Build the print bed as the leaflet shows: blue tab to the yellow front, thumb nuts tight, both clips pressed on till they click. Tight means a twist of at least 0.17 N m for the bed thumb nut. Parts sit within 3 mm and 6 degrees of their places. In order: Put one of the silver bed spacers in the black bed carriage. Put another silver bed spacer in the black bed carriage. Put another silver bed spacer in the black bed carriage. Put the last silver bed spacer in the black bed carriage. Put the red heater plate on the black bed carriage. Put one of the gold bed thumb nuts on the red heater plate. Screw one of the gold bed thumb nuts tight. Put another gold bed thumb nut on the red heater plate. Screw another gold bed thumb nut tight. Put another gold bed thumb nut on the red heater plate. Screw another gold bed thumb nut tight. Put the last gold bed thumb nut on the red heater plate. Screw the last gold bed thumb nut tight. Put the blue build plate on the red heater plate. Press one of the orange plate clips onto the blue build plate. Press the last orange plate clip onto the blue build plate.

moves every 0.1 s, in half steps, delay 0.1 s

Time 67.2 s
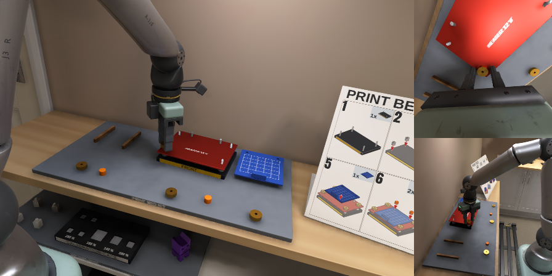C528 R480589403500600500558500419023e446481336

R500500500500566500500
R500500500500604500500
R500500500500612500500
R502500499500610500500
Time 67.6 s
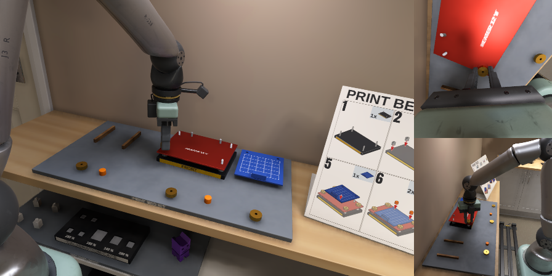C528 R480589403500600500498500400023e444480337

R502500499498610501500
R502500499498610501500e498502501
R502500499499602498500
R502500499499564498500
